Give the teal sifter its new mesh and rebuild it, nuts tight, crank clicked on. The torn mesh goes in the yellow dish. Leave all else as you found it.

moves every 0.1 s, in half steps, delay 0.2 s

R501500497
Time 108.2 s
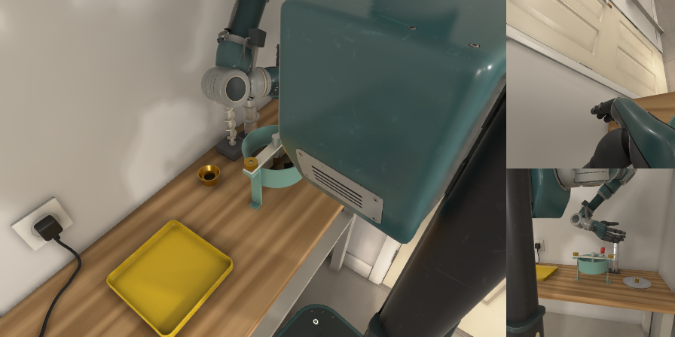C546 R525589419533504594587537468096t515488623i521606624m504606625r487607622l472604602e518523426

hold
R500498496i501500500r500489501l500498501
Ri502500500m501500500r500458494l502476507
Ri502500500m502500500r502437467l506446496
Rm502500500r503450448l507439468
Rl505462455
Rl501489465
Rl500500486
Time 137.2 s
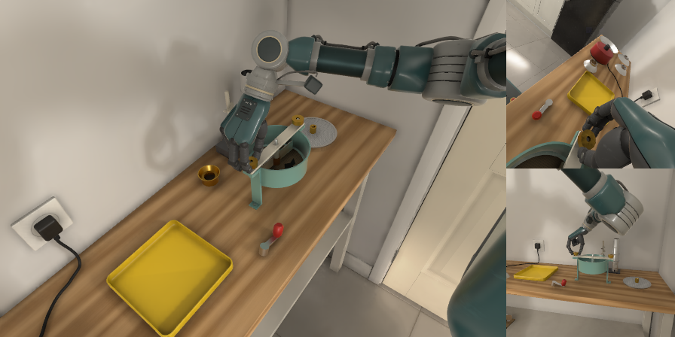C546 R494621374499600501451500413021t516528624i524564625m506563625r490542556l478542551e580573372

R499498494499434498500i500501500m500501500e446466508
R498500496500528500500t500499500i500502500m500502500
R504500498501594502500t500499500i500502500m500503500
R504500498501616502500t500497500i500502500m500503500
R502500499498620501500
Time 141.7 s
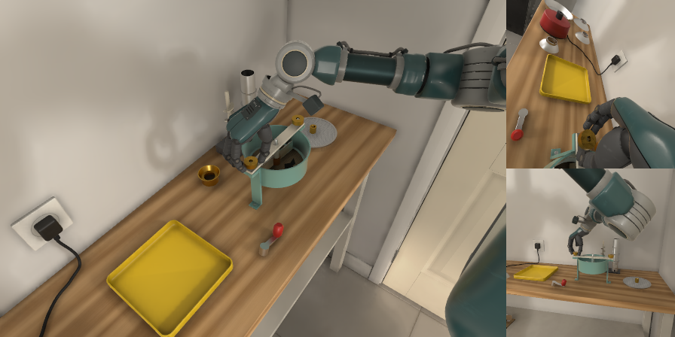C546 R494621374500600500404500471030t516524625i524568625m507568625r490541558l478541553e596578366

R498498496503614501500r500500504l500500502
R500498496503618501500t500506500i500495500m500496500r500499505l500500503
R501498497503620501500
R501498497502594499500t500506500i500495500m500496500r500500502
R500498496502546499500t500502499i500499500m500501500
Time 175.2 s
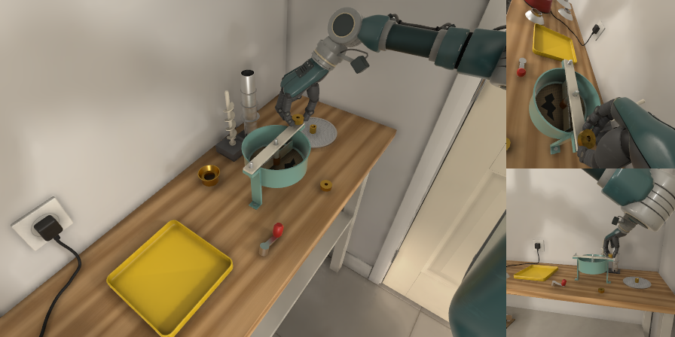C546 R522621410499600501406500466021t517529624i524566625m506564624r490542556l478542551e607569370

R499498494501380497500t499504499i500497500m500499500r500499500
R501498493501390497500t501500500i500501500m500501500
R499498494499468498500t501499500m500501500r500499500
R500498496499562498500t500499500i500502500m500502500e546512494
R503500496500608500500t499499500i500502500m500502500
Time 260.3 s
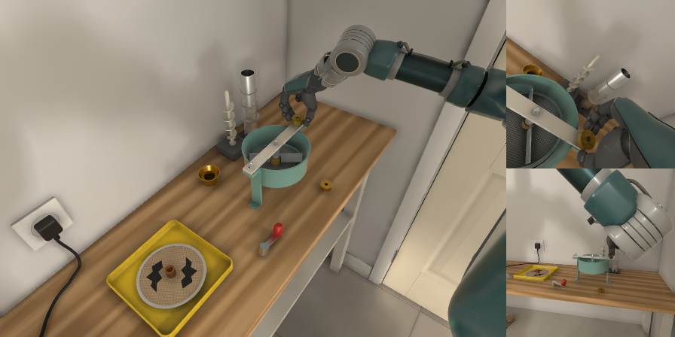C546 R523622411501600501419500559030t515524625i524568625m506569625r490542558l478542553e614582356

R499498498498402501500l501499504e473450552
R502498499500398500500r500501503l501499503
R497498495500390500500i500501501r500500502l500500502
R497498495497384499500r500500502
R499496494497380499500
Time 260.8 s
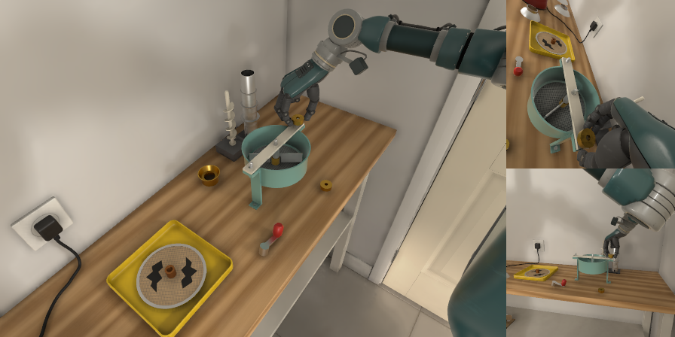C546 R523622411500600501405500469030t515524625i524569625m506569625r490540564l479539558e610569369

R498496492499380498500t500506500i500496500m500495500
R500494491501380497500i500494500
R503494492500398496500t500506500i500494500m500495500
R502494495498444496500t500506498i499497499m500499499
R503494496499482498500t500512496i499496498m500497498r500500498l501500498
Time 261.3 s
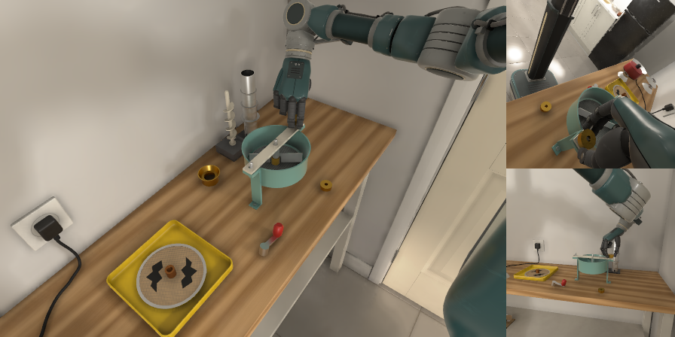C546 R522622410498600501484500401025t515527625i524567626m506566626r490540566l478540559e582565378

Rt500515495i499495497m500495497r500500497
Rt500512497i499496499m500496499l501500497
R499496494500518500500i499496499m500495498r500500497
R497498495500564500500r500500497l500500498
R498498496500602500500l500500498e584522488
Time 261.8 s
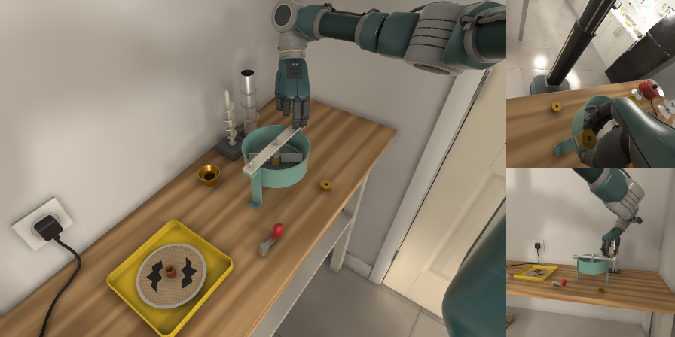C546 R522622410499600500498500400023t515528624i524566625m506566625r490540563l479540557e576563378

R499498498501616502500r500500497l500500498
R500498500501620502500l500501498
R500500500501620502500t501514496i499495499m499494498r500501497l500501498
R500500500502616504500t501515496i499494499l500501498
R500498500500608504500t501516495l500501498
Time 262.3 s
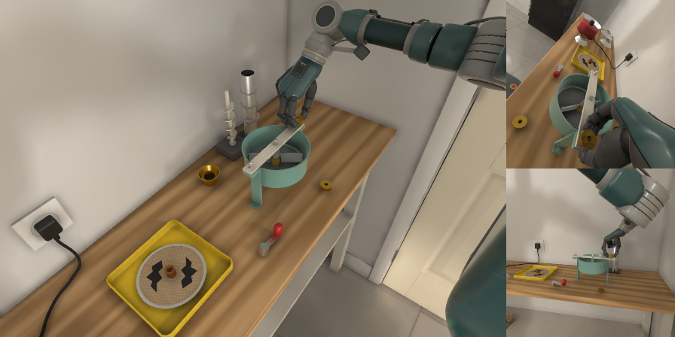C546 R522622410501600500416501446023t515528624i524566625m507566625r490540559l478540553e598568374

R497498499500600504500r500501499e550524458
R495498498501596502500i499493498m500493497e517566437
R496498497501598502500e494576433
R499498498501602502500i499495498m500494498r499501499
R499498498500608500500
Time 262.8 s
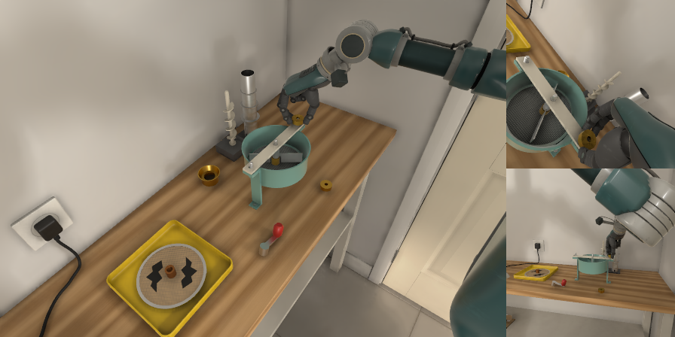C546 R523622410500600500408500540022t515528624i524565625m506565625r490541557l478542551e616575362

R499498498500614500500
R499496498502618499500
R499496498502620499500t501509498i500497500m500497499
R500496500502620499500t500501500i500499500m500499500
R501496497501574497500t500499500i500501500m500501500
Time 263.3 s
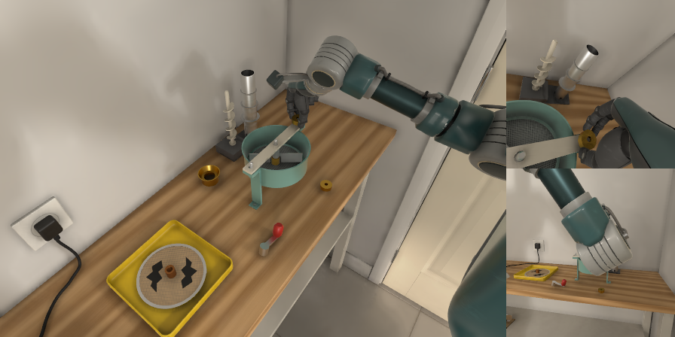C546 R524622410498600500489500599022t514528624i524565625m506565625r490542556l478542551e601593347

R501498497500480496500t501500500i500502500m500502500
R501500497498410496500t501499500i500503500m500503500e595476523
R503500496499386498500i500502500m500502500
R500500496499380498500t499501499
R495502496499380498500
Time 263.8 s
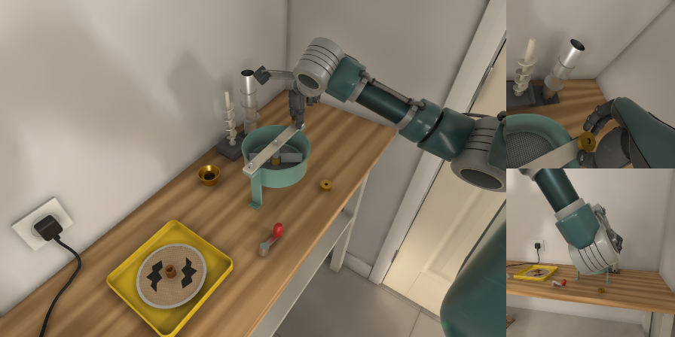C546 R523622411499600500489500599029t515523625i524567625m506568625r490542556l478542551e594596346

R495502496499384498500t500499500r500499502l501499502
R496498497498394501500
R499498498498402501500l500499502
R499498498498404501500i500501500r500500502l500499502e496438556
R501498497498402501500t501501500m500501500
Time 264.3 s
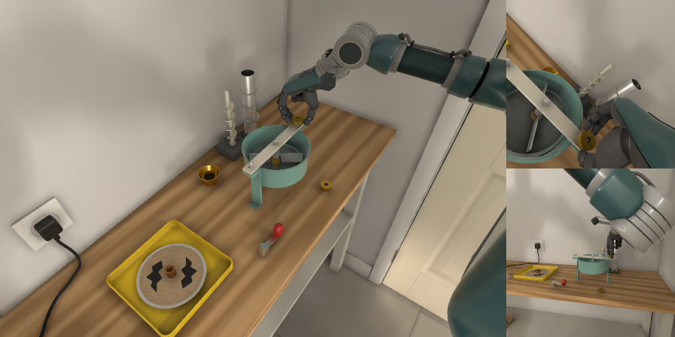C546 R523622411500600500408500539030t514524625i524568625m506568625r490541558l479541553e615578359

R502498499500398500500r500499506l500500502
R497498495499388498500l500500502
R496496493499382498500
R498496492497380499500r500500502l501500502
R501496493499380498500t500506500i500501500m500496500r500500502l501499504
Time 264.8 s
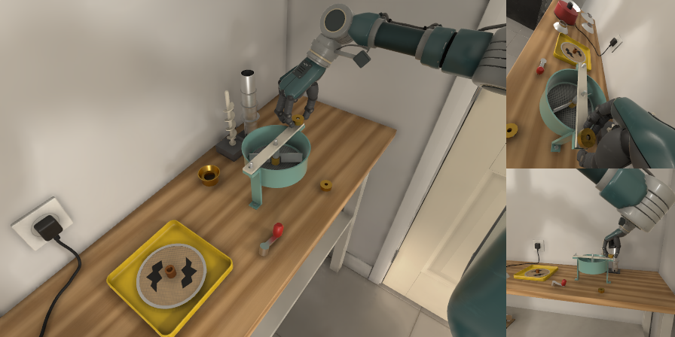C546 R522622411500600501416501445030t515524625i524569625m506569625r490540564l478540556e604570371

R501494493499380498500
R501494493498406496500t500506500m500495500
R501494493498454496500t500502499m501500500
Rt499508498i499497500m500498499r500500499l500500499
Rt500514496i499494499m500495498r500500497l501500497
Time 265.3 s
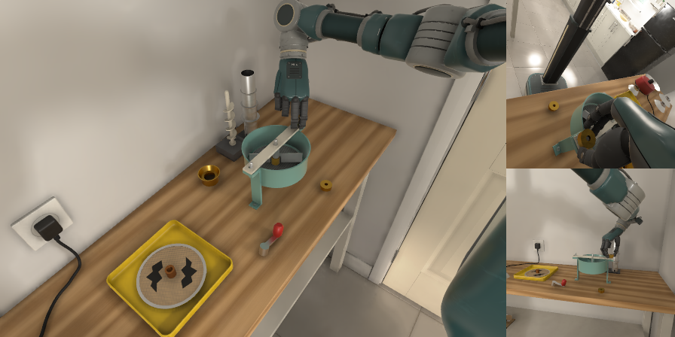C546 R522622410498600500497500400026t516527625i524570625m506566625r490540566l479539560e577564378

Rt500513496i499495499m500496498
R499496494500526500500t501514496i500496499m500495498r500500497l501501497
R497498495500574500500t501515495m500494497r500500497l501500497e556512496
R498498496501606502500t501516495l500500498
R499498498501618502500r500500497l500500498
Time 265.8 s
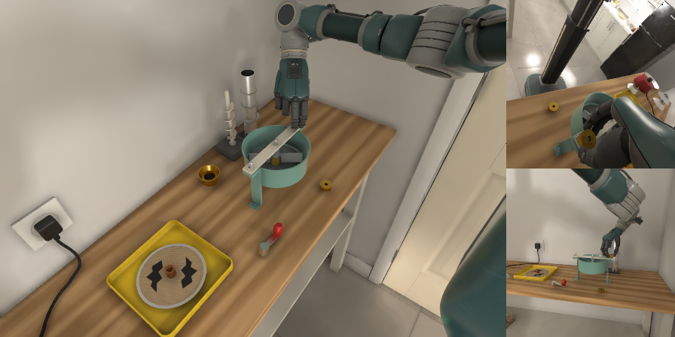C546 R522622410499600500484500401023t515528624i524566625m506566625r490540563l479539556e577564378

R499498498499620503500i499496499m500493498r500501497l500500498
R497498499499620503500l500501498
R497498499502616504500
R497498499502608504500t501513496i499497499m499494498r500501498l500501498e573514458
R495498498500602504500t501515496i499496499m499493498e537552440
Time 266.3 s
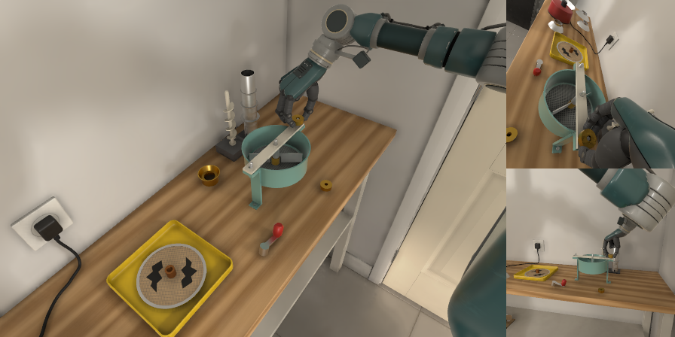C546 R523622410501600500405500470022t515529624i524567625m507566625r490540559l479540553e605569371

R496498497499600503500r500501498l500501499e510572432
R497498499501600502500m500494498r500501499
R497498499502606499500e470564446
R499498498500614500500
R499498498501618502500t502517495r499501499
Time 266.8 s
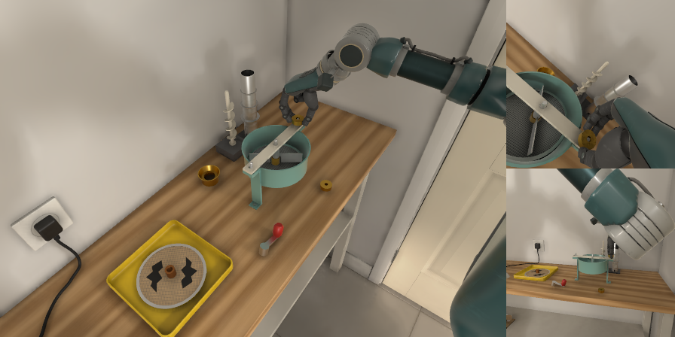C546 R523622411499600500421500561023t515528624i523566624m506565625r490542556l478541551e614581356

R499496498502620499500t502514496i500498499m500495498
R499496498501620497500t501506499i500499500m500498499r500501500
R499496498501614497500t500499500i500501500m500501500r501499500
R499496498501540497500t500499500e457504500
R499498498501444497500t501499500i500502500m500502500
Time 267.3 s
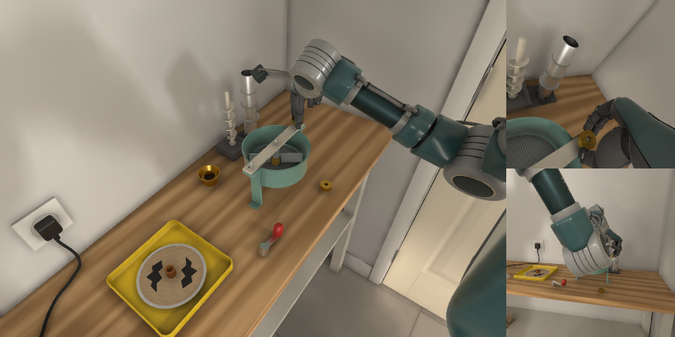C546 R524622410498600500520500598024t514527625i524566624m507566625r490543556l478541551e590598343

R505502497498394496500i500501500
R504502495498382496500i500499500
R498502496499380498500t498501499
R495502496499380498500
R496500497499388498500
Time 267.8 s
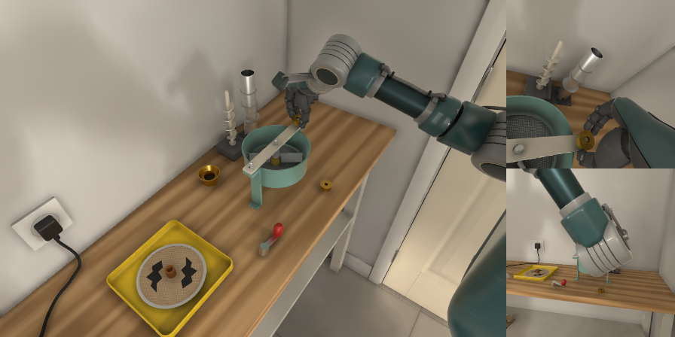C546 R524622411500600500459500591028t515525625i523567624m507568625r491542556l478541551e602594347

R500498500498396501500t500501500
R499498498498400501500e504440556
R499500498498398501500e484440560
R502500499499396498500
R500498500500390500500
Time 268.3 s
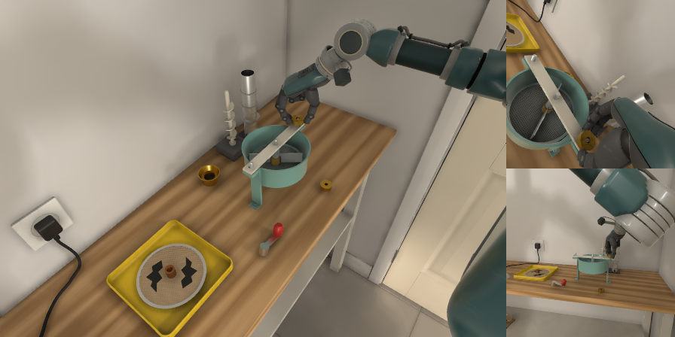C546 R522622411500600500401500513028t515524624i523566624m507568625r491542556l478541551e614576362

R496498493497382499500
R500496491499380498500
R501496493499380498500i500502501m500497500r499499510l501498508
R502496495499380498500m500496500
R502494495500392496500m500496500
